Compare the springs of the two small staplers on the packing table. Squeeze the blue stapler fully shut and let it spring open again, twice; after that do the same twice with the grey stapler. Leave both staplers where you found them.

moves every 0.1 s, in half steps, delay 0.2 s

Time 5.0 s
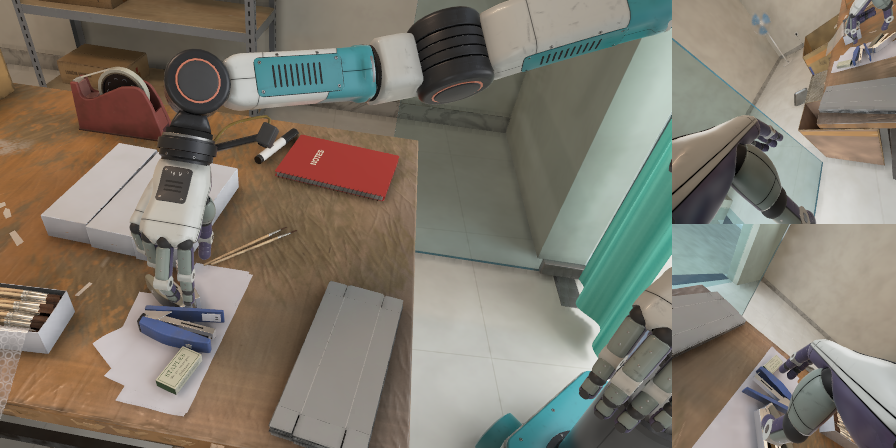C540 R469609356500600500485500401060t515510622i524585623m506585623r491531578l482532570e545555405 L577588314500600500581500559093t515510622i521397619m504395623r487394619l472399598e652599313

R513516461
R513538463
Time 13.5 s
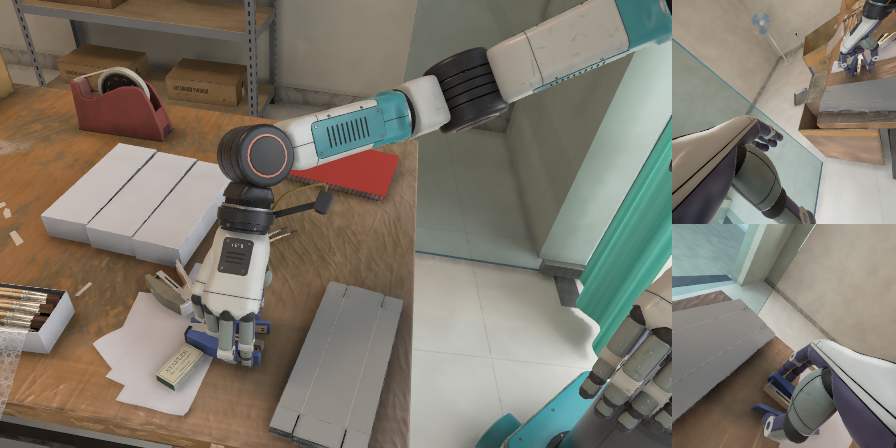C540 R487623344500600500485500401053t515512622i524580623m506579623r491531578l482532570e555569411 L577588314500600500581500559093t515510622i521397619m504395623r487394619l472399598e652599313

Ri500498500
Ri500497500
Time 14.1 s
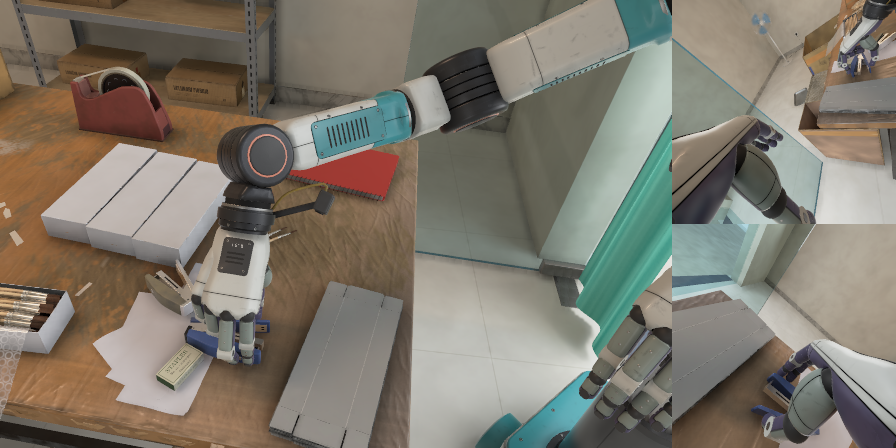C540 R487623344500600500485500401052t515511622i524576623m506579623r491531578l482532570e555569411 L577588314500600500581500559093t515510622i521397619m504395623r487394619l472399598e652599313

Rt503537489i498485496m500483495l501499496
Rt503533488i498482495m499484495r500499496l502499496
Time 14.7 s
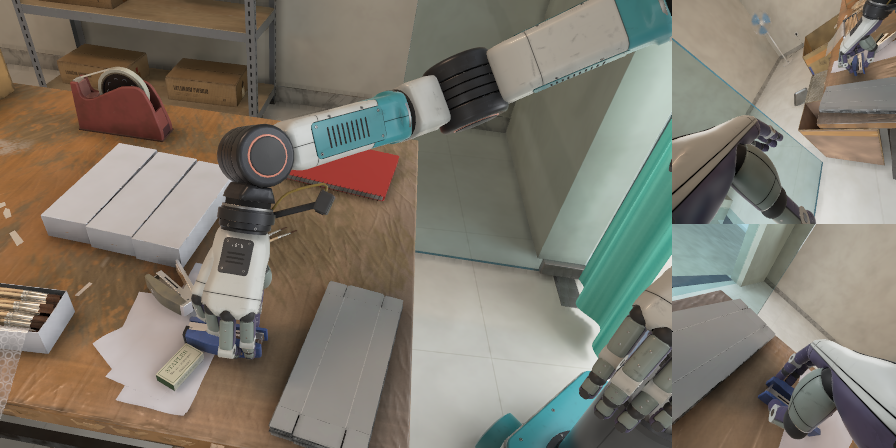C540 R487623344500600499485499401027t516527620i524568622m506571621r491530575l483531566e555569411 L577588314500600500581500559093t515510622i521397619m504395623r487394619l472399598e652599313

R503496516462500507500t503531487m500486495r500499496l500499496
R501498516462500507500
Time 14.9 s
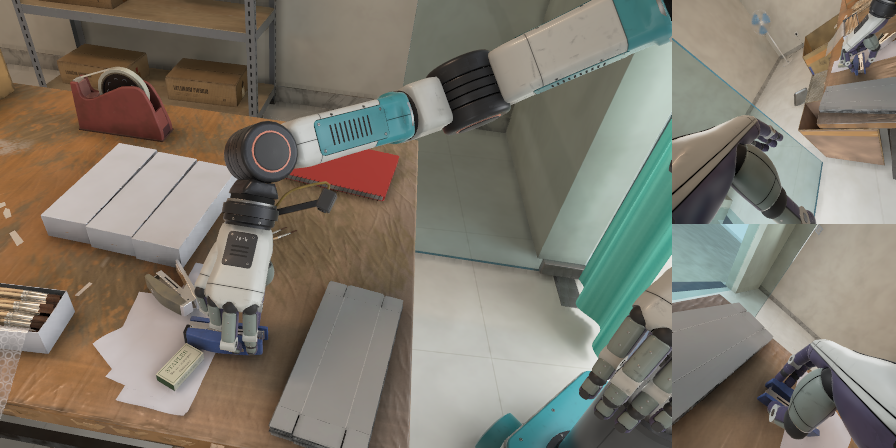C540 R487623344498599488485488402026t515525621i524565622m506568621r492530572l484531563e558572415 L577588314500600500581500559093t515510622i521397619m504395623r487394619l472399598e652599313

R503500516463500509500r500499496
R503500514463500509500i499482495r500500496l500501499
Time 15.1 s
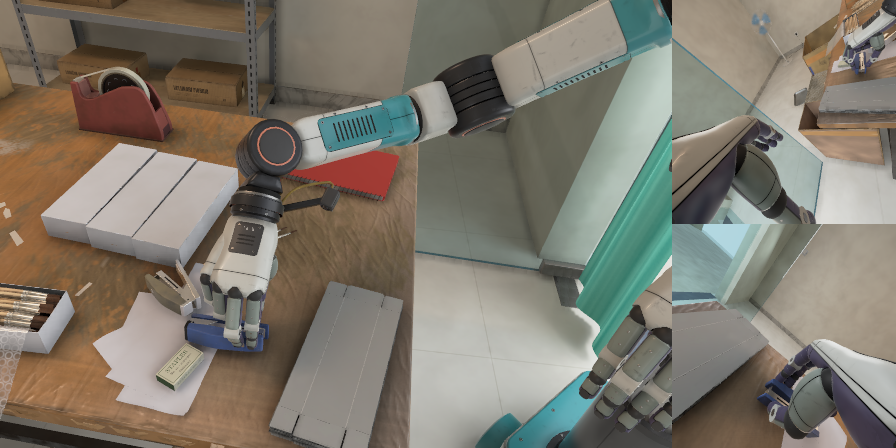C540 R487622346495596474486474405026t515525621i522565622m506568621r492529570l484530560e562575417 L577588314500600500581500559093t515510622i521397619m504395623r487394619l472399598e652599313

R503500514462500507500
R503502514462500507500r500500496l500501499
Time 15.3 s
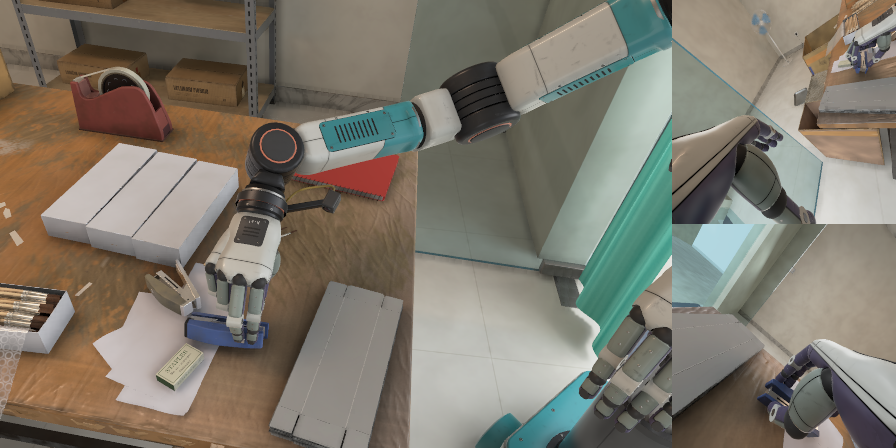C540 R487622347492591460487460409026t515525621i522565622m506568621r492528569l483530559e565578418 L577588314500600500581500559093t515510622i521397619m504395623r487394619l472399598e652599313

R505504512466500507500
R505512510478500504500
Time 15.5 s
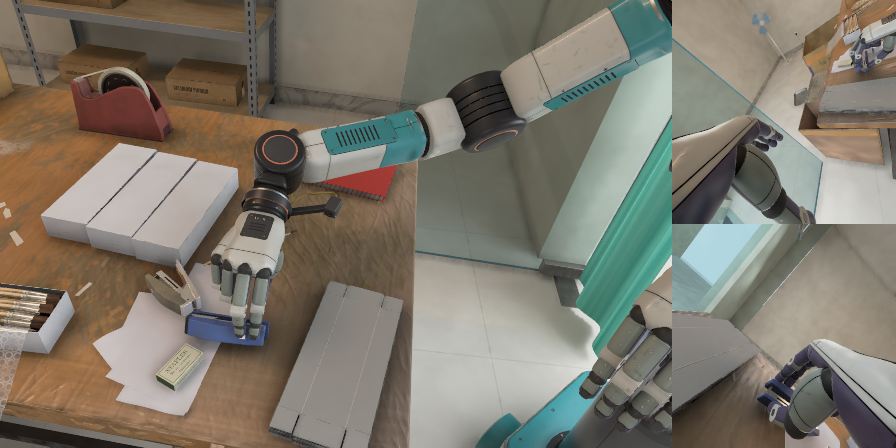C540 R487622348489585448488447416026t515525621i524565623m507568622r492528567l483531558e567580417 L577588314500600500581500559093t515510622i521397619m504395623r487394619l472399598e652599313

R503520508
R503526508
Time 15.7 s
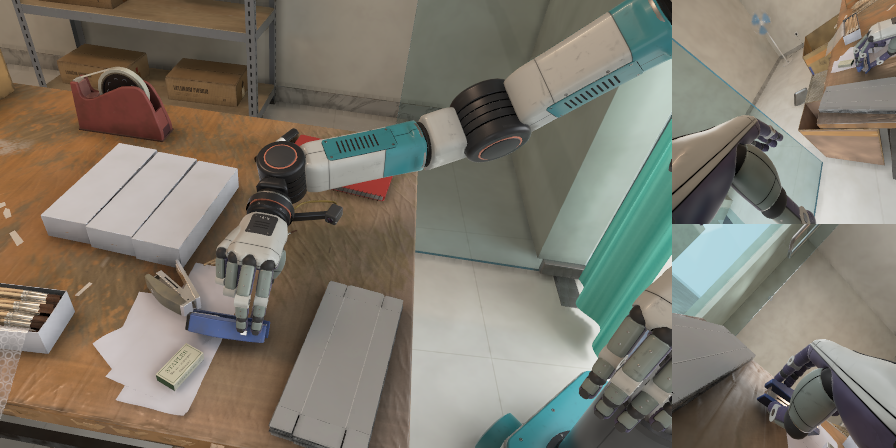C540 R488622349487576437489436424026t515525621i524565623m507568622r492528566l483531557e569582415 L577588315500600500581500559093t515510622i521397619m504395623r487394619l472399598e652599313

R503534510t503528489i497481494m499484494r500501498
R503540512t503524490i496478493m498481492
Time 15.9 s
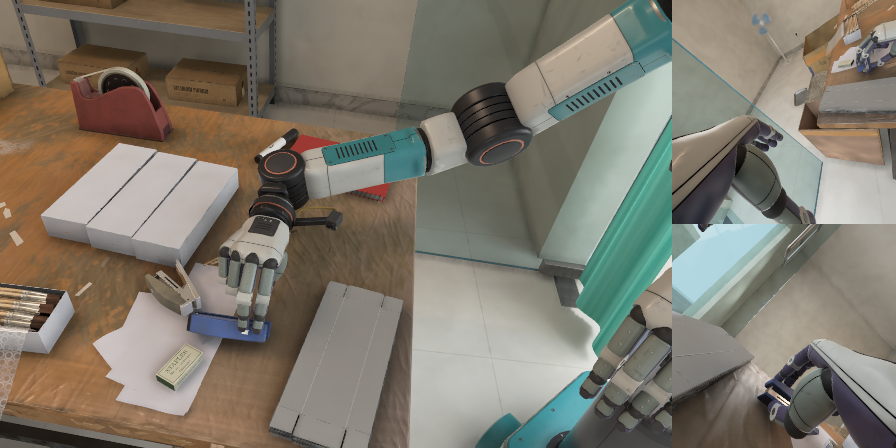C540 R488623350486573433490432427024t515527621i524565623m507569622r492528565l483531557e569583413 L577588314500600500581500559093t515510622i521397619m504395623r487394619l472399598e652599313

R505542512t504523489i496479494m498481493
R505542510
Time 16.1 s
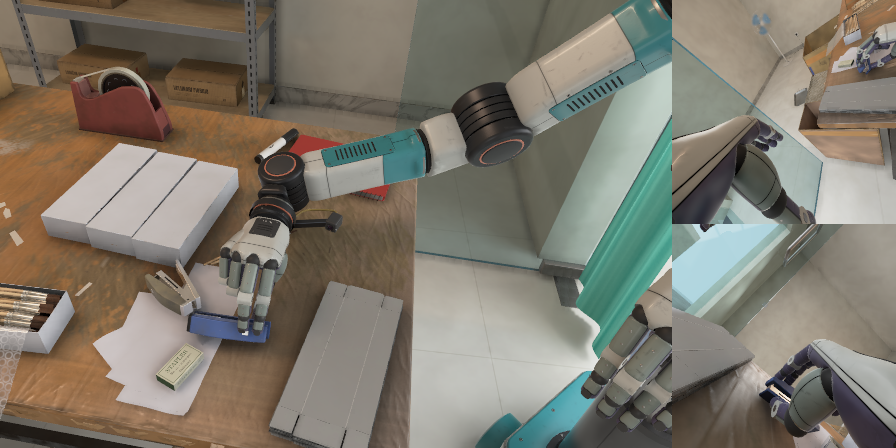C540 R488624350486573433490431428023t515533619i525568623m507572623r492528565l483531557e568582412 L578588314500600500581500559093t515510622i521397619m504395623r487394619l472399598e652599313

R505542508
Rt503516493
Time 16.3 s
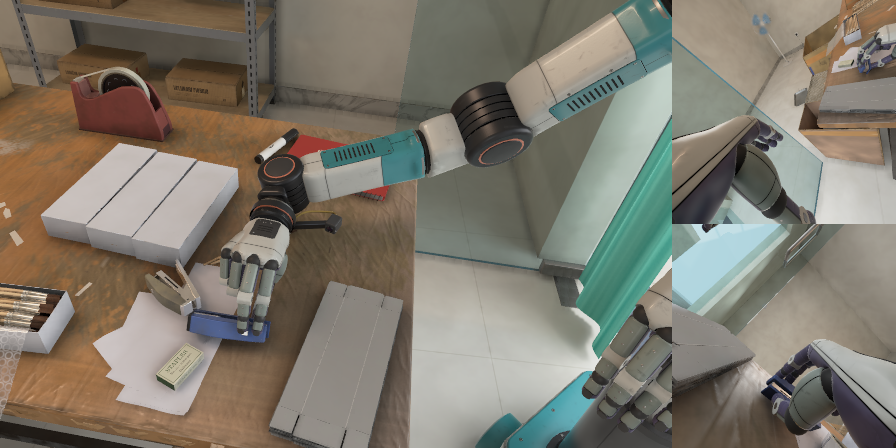C540 R488625351485572432491431429021t515536618i524571623m506575623r492529564l483531557e568582412 L578588314500600500581500559093t515510622i521397619m504395623r487394619l472399598e653599313

hold
hold
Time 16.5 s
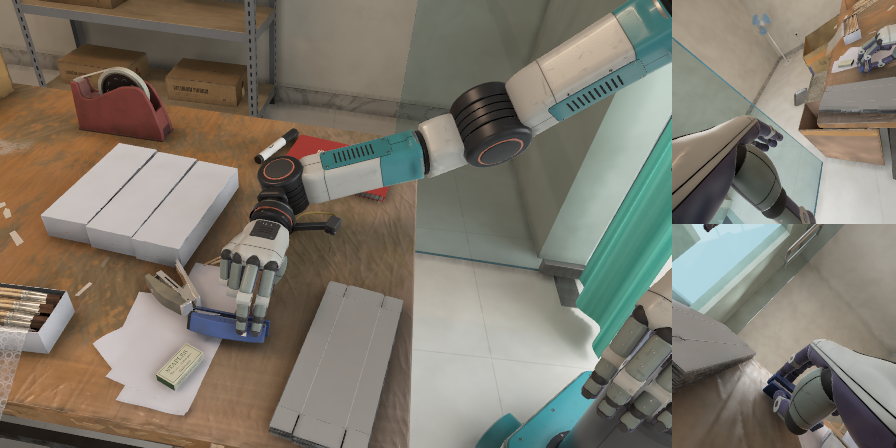C540 R488626351485572432491431429021t516540615i524575624m506577623r492529564l483531557e567582411 L578588314500600500581500559093t515510622i521397619m504395623r487394619l472399598e653599313

R506520500
R506506496
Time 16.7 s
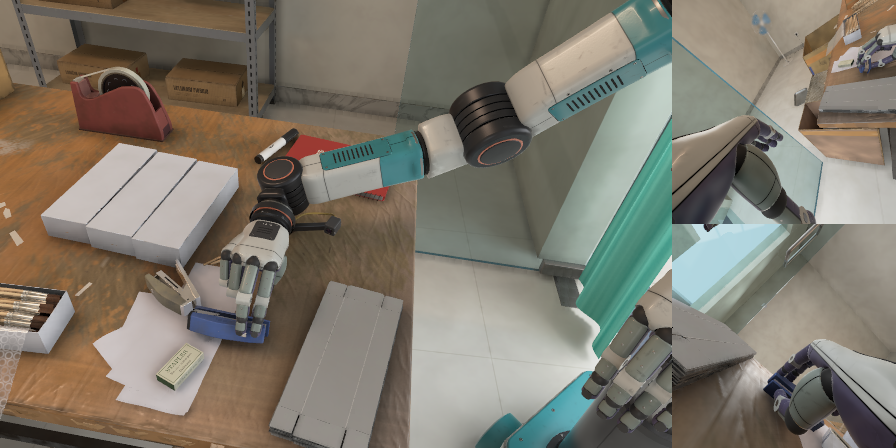C540 R488626351485572432491431429021t516540615i524575624m506578624r492529564l483531557e567582411 L578588314500600500581500559093t515510622i521397619m504395623r487394619l472399598e653599313

R503494492
R501484488506500498500t503518492i497474494m500477492
